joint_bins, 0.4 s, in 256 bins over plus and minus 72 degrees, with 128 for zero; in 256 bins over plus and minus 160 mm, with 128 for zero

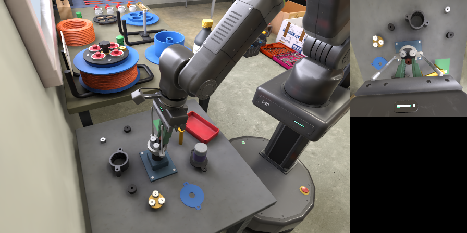R joints 8 49 89 -2 32 7, 580 -144 806, 16 -4 -99, -24 -97 0, 16. Torso joints 428. Base. Camera 818 179 1265, -47 -55 -69, -78 62 4

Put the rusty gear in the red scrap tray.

129 123 129 130 132 121 0 128 128 128 128
